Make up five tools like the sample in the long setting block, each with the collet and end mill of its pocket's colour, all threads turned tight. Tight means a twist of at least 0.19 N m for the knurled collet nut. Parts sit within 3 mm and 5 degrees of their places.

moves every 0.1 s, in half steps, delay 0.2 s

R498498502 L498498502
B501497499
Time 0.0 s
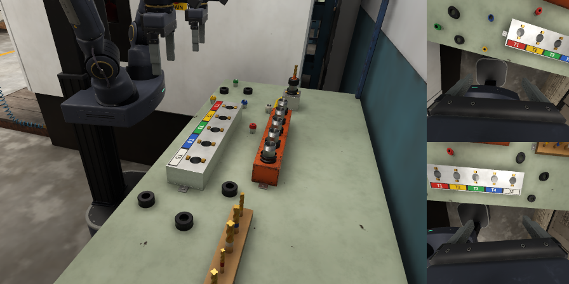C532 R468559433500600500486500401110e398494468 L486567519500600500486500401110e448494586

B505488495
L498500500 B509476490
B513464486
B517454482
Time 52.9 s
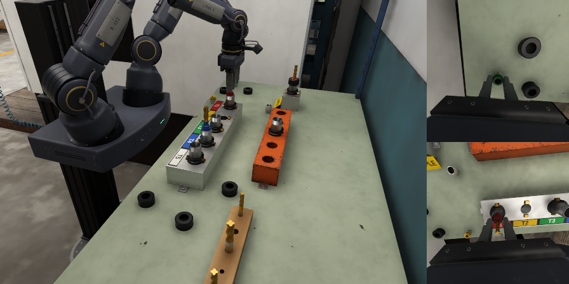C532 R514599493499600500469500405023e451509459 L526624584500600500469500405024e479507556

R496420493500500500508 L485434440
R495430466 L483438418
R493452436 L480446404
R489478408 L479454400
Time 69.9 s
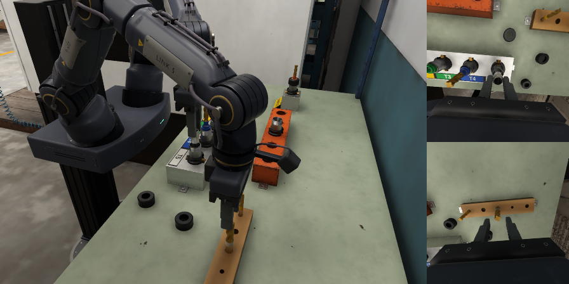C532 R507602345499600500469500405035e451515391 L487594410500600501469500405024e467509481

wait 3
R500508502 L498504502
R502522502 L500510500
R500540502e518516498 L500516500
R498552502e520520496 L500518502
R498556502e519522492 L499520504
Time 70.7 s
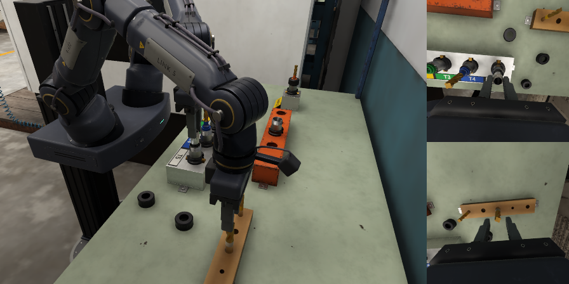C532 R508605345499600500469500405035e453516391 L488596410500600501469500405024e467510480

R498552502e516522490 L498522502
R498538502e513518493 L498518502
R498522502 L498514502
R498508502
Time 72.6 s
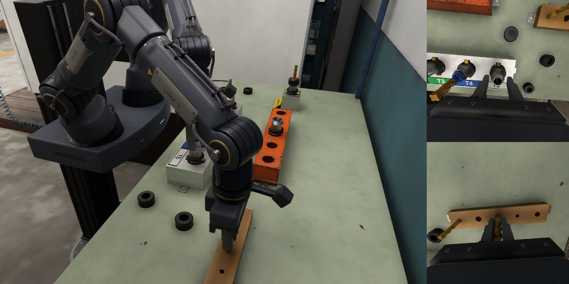C532 R507619345500600500469500405015e456520389 L488602410500600501469501405040e468511479

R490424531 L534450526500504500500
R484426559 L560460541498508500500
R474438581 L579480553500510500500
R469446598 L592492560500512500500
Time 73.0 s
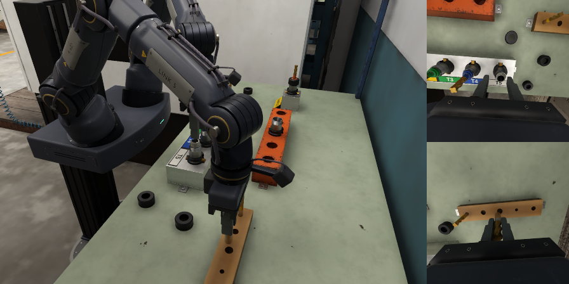C532 R506606349500600500469500405015e450512394 L492593413500600501467500406050e470508484

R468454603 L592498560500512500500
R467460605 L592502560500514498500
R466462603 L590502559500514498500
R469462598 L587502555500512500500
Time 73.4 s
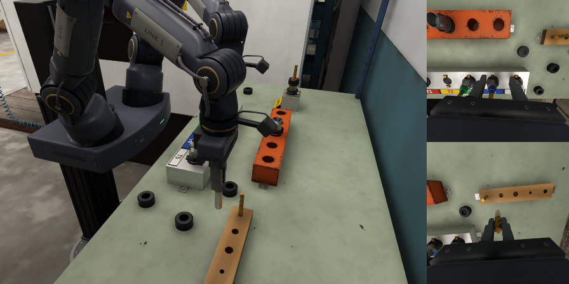C532 R500596369501600500469500405000e437500404 L512591425499600500459500409051e479509492

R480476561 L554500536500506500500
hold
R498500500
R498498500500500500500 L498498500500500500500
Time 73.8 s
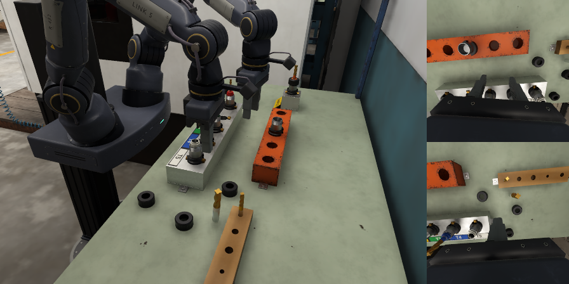C532 R495590384500600500469500405000e429496408 L526592434499600500453500412051e484511496

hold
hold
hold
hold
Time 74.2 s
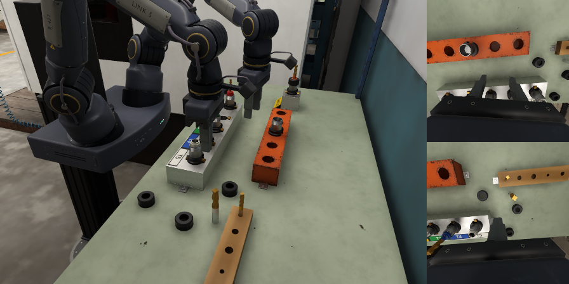C532 R495590384500600500469500405000e429496408 L526592433499600500453500412051e484511496

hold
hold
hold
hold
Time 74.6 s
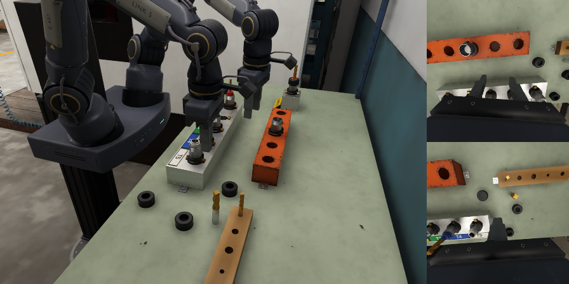C532 R495590384500600500469500405000e429496408 L526592433499600500453500412051e484511496

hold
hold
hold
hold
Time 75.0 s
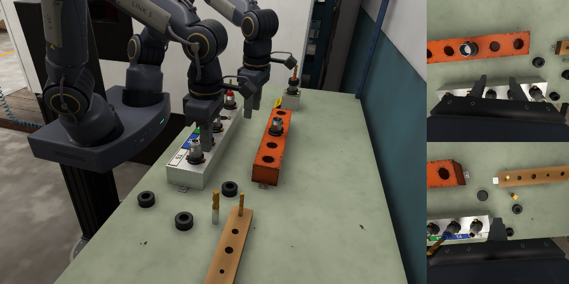C532 R495590384500600500469500405000e429496408 L526592433499600500453500412051e484511496

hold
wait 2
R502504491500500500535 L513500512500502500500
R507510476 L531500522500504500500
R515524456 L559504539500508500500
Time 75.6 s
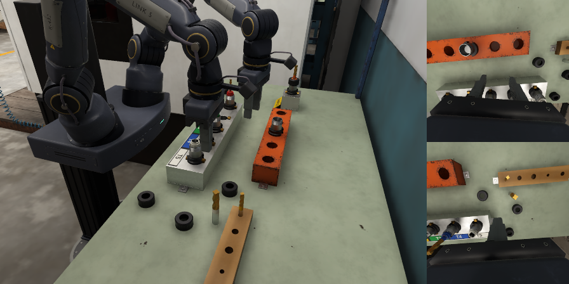C532 R495590384500600500469500405000e430496408 L526592433499600500453500412051e484511496

R520534441 L578508549500512500500
R520542439 L582520552500512500500
R516542450 L569530545500510500500
R508536470 L543530530
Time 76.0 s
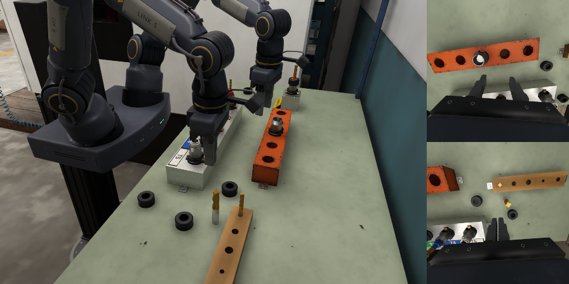C532 R499596374500600500469500405017e438501404 L540593442499600500447500415051e491515499

R501524487 L517526515500502498500
R500510498 L503514505
hold
hold
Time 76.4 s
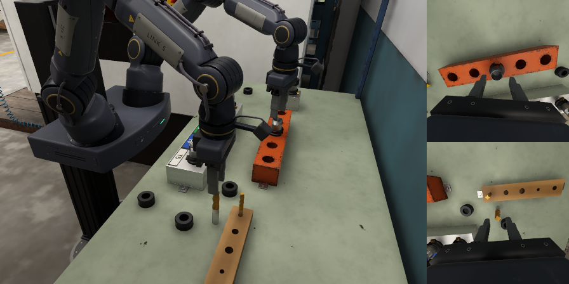C532 R501603368500600500469500405035e443504401 L548599447499600500444500417051e495518500

hold
hold
hold
L498498500
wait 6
R496508503 L499508504500498500500
R496522503 L499518504500494500500
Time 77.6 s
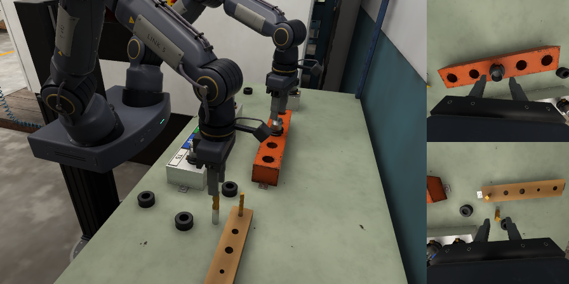C532 R501603368500600500469500405035e443504401 L548600446500600500444500417051e495519500

R498540502 L499532504
R498552502 L500540502
R498558502 L501534504500498500500
R498554502 L499520504
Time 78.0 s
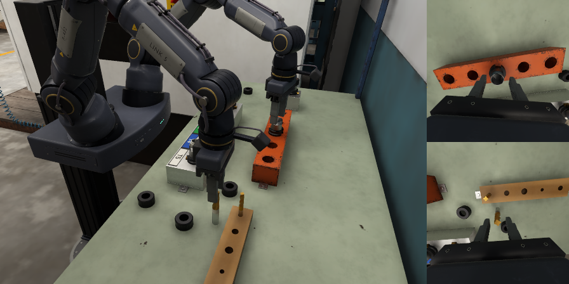C532 R501611368500600500469500405035e446506400 L548606447500600500446500416051e496520499

R498538502 L498508502
R498522502
R498510500
hold
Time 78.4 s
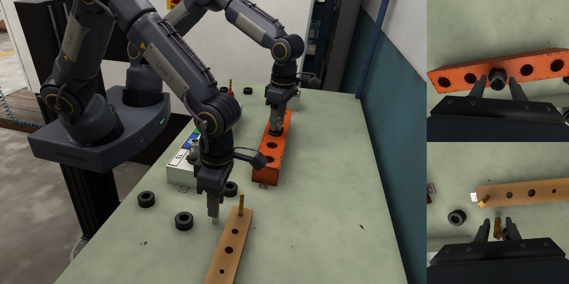C532 R501620368500600500469500405035e450510399 L548609447500600500447500415051e497521499

hold
R498498502500500500465 L498498502500500500460
L498498502500500500460
L498498502500500500460
L498498500500500500460
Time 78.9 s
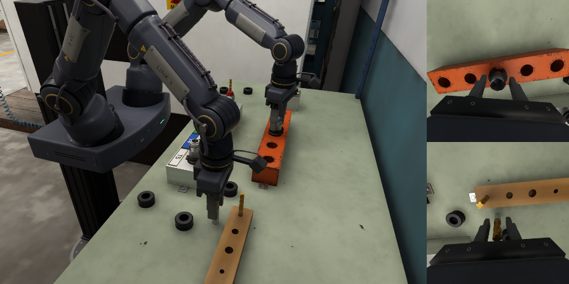C532 R501620368500600500469500405035e450510399 L548609447500600501447500415050e497521499

L498498500500500500468
hold
hold
hold
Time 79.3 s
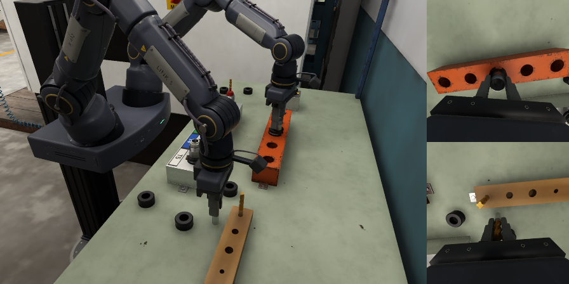C532 R501620368500600500469500405015e450510399 L548609447500600501447500415032e497521498

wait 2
R498482502 L498484502
R498462509 L498464502
R491438526 L498432502
R482422549 L495408503
R475420568 L480412512498496498500
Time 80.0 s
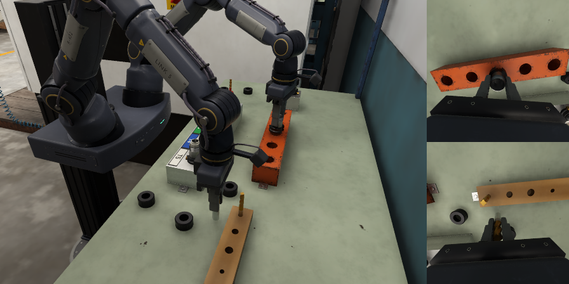C532 R500614370500600500469500405015e446506401 L548602447499600501447500415032e495519499

R472426581 L460430525498494498500
R470432590 L436454544500490500500
R469436588 L417472554500486500500
R471436588 L408484558500484500500
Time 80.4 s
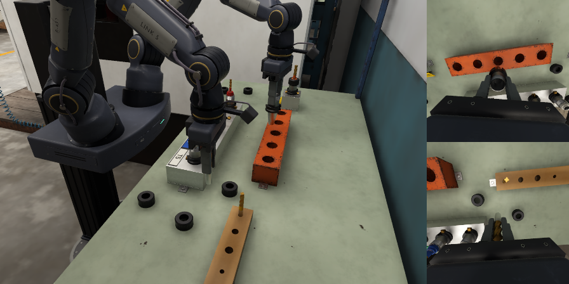C532 R495598386500600500469500405015e432497408 L541588452500600500450500413032e487509506

R471438588 L404490561500482502500
R474456579 L404494561500482502500
R477476566 L410500558500484500500
R485498544 L420514549500486500500
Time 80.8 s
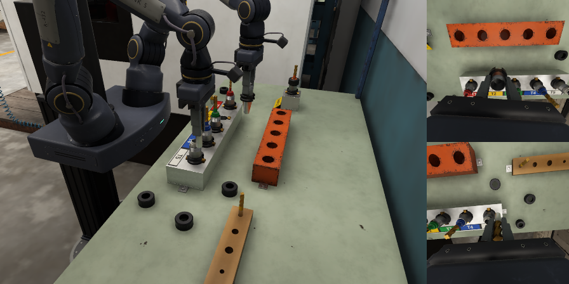C532 R489586404500600500469500405015e419492411 L521586464500600500462500408032e474498520

R492512522 L437528540500490502500
R497512507 L462532524502494502500
R498504502 L486524509
L496512501
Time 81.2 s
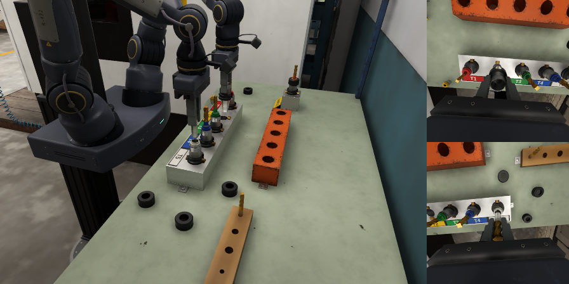C532 R487587410500600500469500405015e418492412 L508592473500600500469500405032e467495527

hold
hold
hold
hold
hold
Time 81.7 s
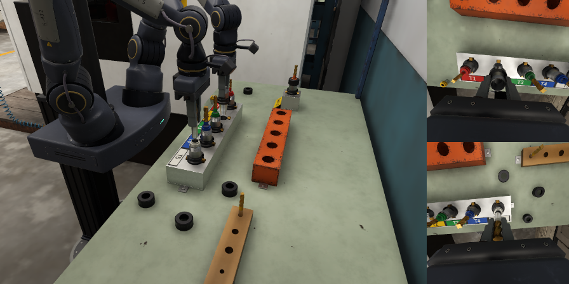C532 R487588410500600500469500405015e418492412 L508594473500600500469500405032e468495527

R498498498
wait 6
R498506500 L498508502
R498516500 L498520500500502500500
R498522500 L498538500
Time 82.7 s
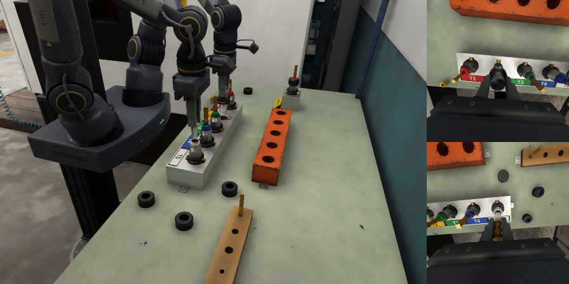C532 R487588410500600500469500405015e418492412 L508594473500600500469500405032e468495526

R498522500 L498546500
R498528502 L498546500
R498534502e523502512 L498536500
R498530500 L498526500
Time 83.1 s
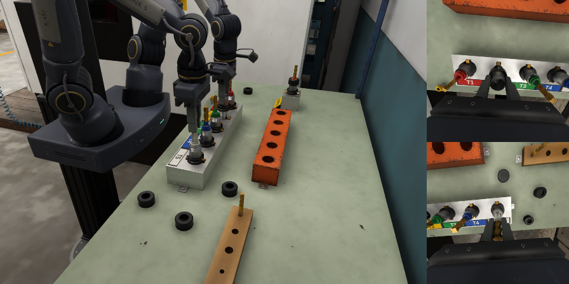C532 R487593410500600500469500405015e421492412 L508603473499600501468500405032e472497522

R498520500 L496514503
L496504503
hold
L498498500
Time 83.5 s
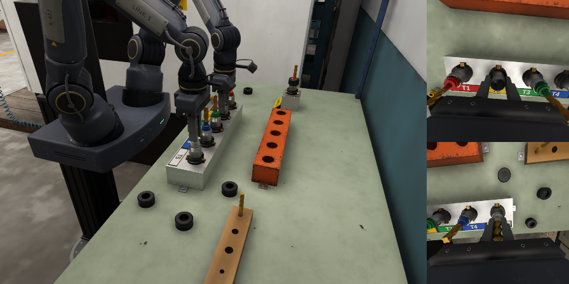C532 R487599410500600500469500405015e425493414 L508609473499600500468500405032e474498520

hold
R498500502500500500516 L498500500500502500515
hold
hold
hold
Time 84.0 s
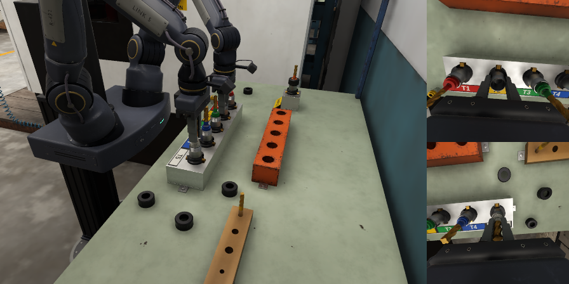C532 R487599410500600500469500405015e425493414 L508609473499600501468500405032e474498520

R498500500
hold
R498496500 L498496502
R498480500 L498484502
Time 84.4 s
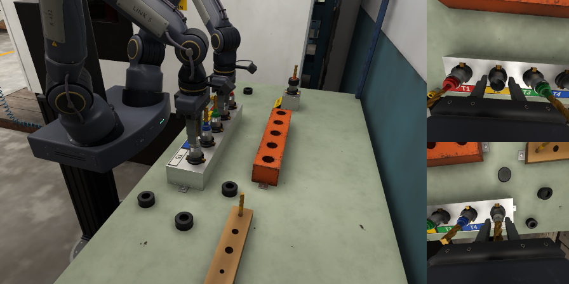C532 R487599410500600500469500405031e425493414 L508609473499600501468500405047e474498520

R498460500 L498464502500498500514
R498430500 L498432502
R498410498500498500530 L498410511500494500500
R496416489500488498500 L500408537500480500500
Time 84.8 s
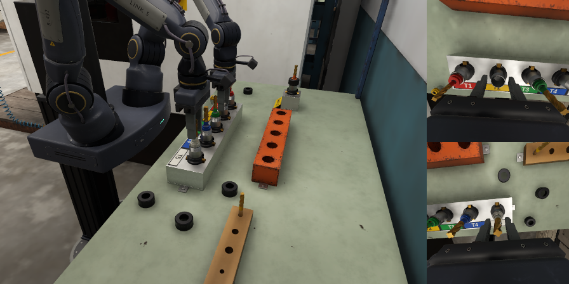C532 R487591410500600500469500405031e420492413 L508601473499600501468500405047e471496524

R494438471500474500500 L501418565500466500500
R492482442498450500500 L502448589500454500500
R491520418498430500500 L503476604500446500500
R489552410500426500500 L503498610500442500500
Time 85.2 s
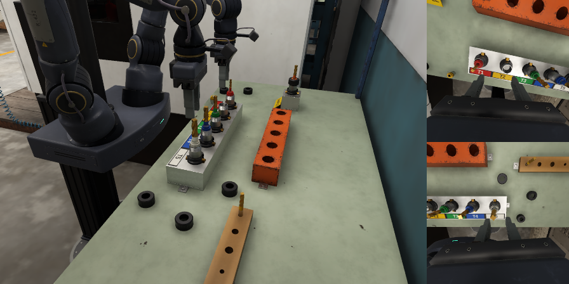C532 R487578403501600500489500401048e413492409 L508585485500600500490500400061e460493537

R490570412500428500500 L503508612502440500500
R489580420498432500500 L503520610502442500500
R491584426498436500500 L504528605500444500500
R491588428500438500500 L504538605500446500500
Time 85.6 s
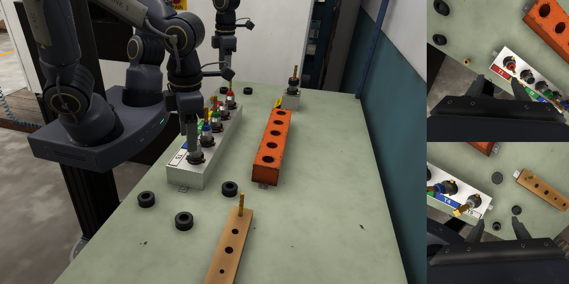C532 R485592385500600500540500408061e420494405 L509587508500600500533500406061e451493548

R492588432500442498500 L501544602502446500500
R492588442498450498500 L501546602502446500500
R493578457498462498500 L502546600502448500500
R497560474500478500500 L502550600502448500500
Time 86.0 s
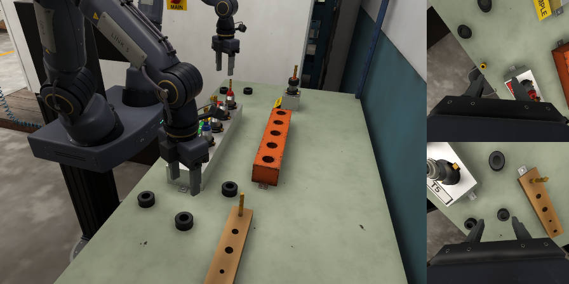C532 R483611370500600500573500432061e431500397 L510596530500600500567500426061e449493551

R498538488500490500500 L502550600500448500500
R498516498 L502552600500448500500
R498504500 L502554598502450500500
L501558584502456500500
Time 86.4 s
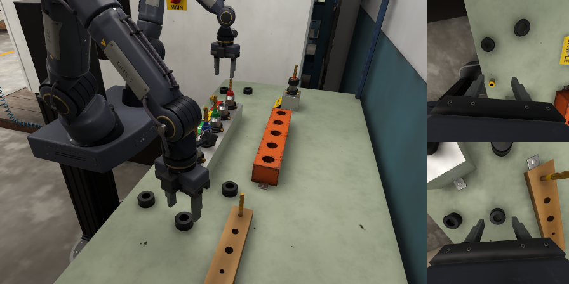C532 R483621367500600500581500441061e436505393 L511607551499600499590501457061e454494550

L501558565502466500500
L500548541502480498500
L499532516500492498500
L496514503
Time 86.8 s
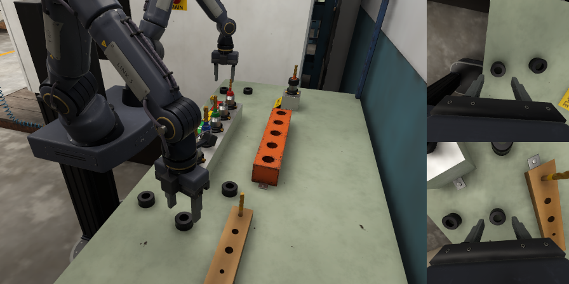C532 R483621367500600500580500440061e436505393 L512618565499600500598501481061e467498549

L498504500
hold
hold
hold
hold
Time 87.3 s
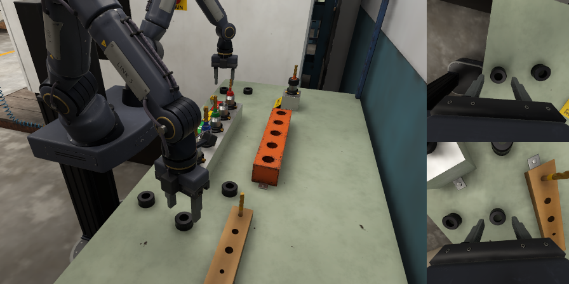C532 R483621367500600500580500440061e436505393 L511621566500600500598500482061e469499549

L500498498
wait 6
R498506500 L498506498
R496514501 L498516498
R496526499e520510498 L498526498
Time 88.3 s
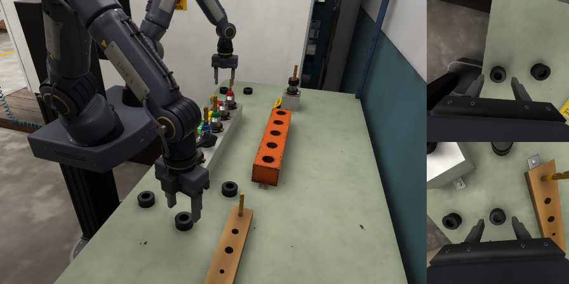C532 R483621367500600500580500440061e437505393 L512621565500600500598500482061e469499549

R498532498 L500532500
R498528500 L498526500
R498518500 L498518500
hold
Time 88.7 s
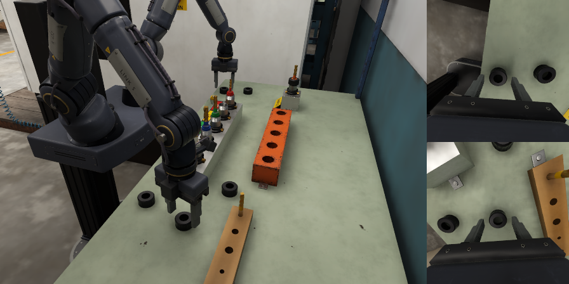C532 R483626367500600500580500440061e441507392 L512627565499600500598501482061e475501549

R498500500
hold
R498498500500500500460 L498500500500500500460
R498498500500500500460 L498500500500500500460
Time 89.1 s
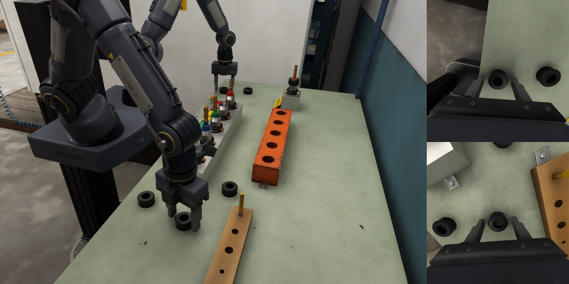C532 R483628367500600500580500440061e441508392 L512628565500600500598500481061e475502549

R500498500500500498460 L498498500500500500460
hold
R498500500500500500500 L498498500500500500460
L498500500500500500490
L500498500500500500490
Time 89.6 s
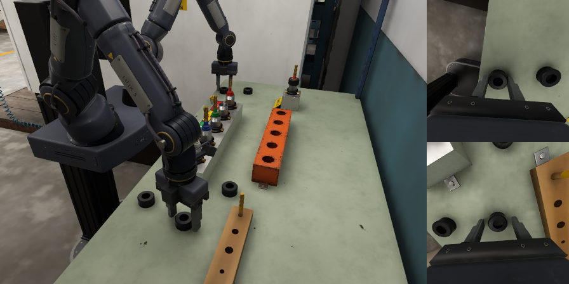C532 R483628367501600500580499440061e441508392 L512628565499600500598501481041e476502549

R498498500500500500460 L500498500500500500490
R498498500500500500460
R498498500500500500490
R498498498500500500490
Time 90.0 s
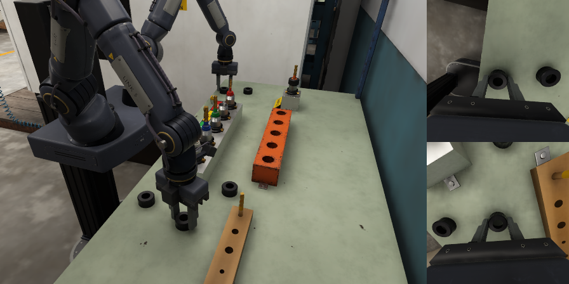C532 R483628367500600500580500440041e441508392 L512628565499600500598501481041e476502549

R498498498500500500490
hold
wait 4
R498482502 L498484500
R499464506500496500500 L497468495500498500500
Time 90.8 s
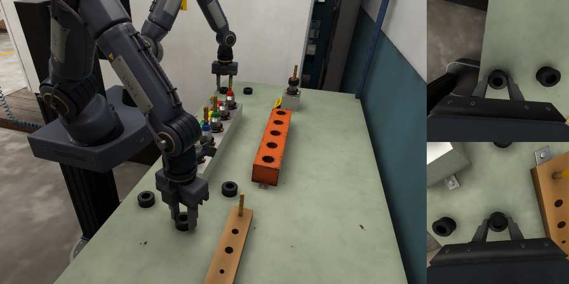C532 R483628367500600500580500440041e441508392 L512628565499600500598501482041e476502549

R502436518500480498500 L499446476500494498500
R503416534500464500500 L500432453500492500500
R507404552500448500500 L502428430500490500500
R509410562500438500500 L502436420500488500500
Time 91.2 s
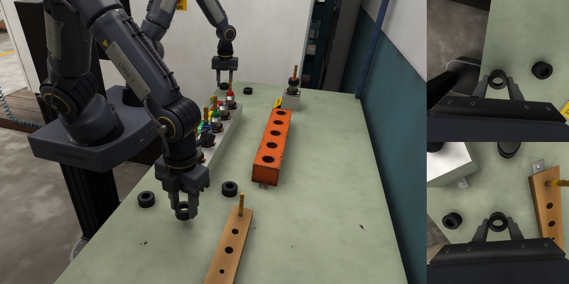C532 R483616370500600500588499452041e433502395 L512618560500600500599500485041e466497547

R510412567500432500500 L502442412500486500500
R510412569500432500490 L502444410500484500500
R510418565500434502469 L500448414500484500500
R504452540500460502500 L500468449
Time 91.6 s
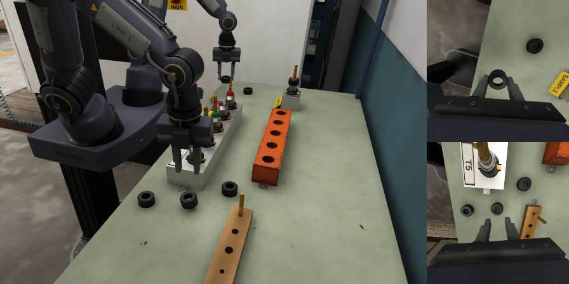C532 R486597384501600499600499497031e421496400 L513605542500600500600500495041e456493547

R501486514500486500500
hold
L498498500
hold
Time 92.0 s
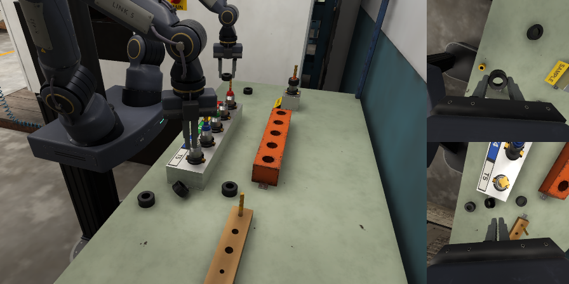C532 R487591389500600499599500516000e418495401 L513602535500600500600500499041e454493547

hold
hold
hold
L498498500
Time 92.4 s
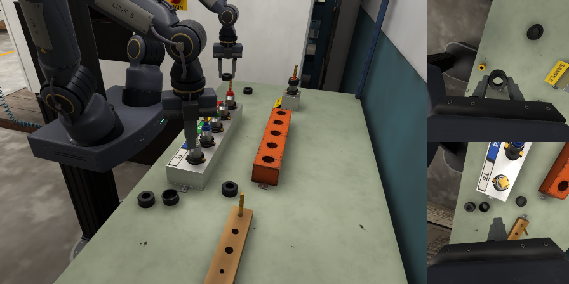C532 R487591389500600499599500516000e418495401 L513601535500600500600500499041e454493547

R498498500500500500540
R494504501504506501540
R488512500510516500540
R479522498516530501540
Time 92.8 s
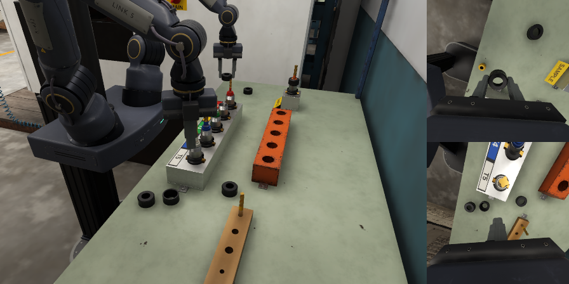C532 R486591389500600500599500514000e418495401 L513601535500600500600500499041e454493547

R473528497524540499540
R473534497528546498539
R473534496528548496500
R473534496527548492500
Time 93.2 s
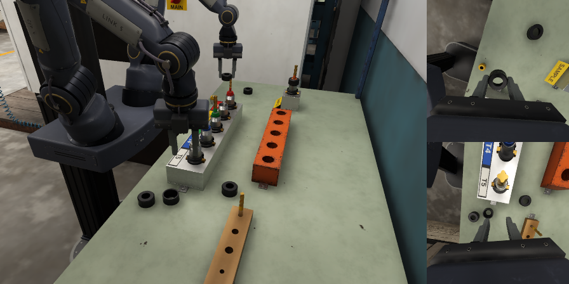C532 R482597389503599516599499487051e418496398 L513601535500600500600500499041e454493547

R474532495527548490500
R474532495526548488500
R476532495526548486500
R476532495525548483500
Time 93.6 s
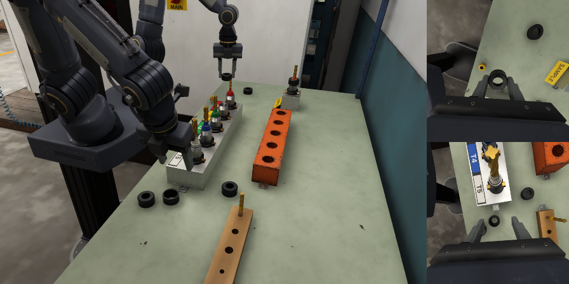C532 R477605388517593532589499454061e415497395 L513601535500600500600500499041e453493547

R478532492523548481500
R480530490520546479500
R480530490518548478500
R480532490516546478500
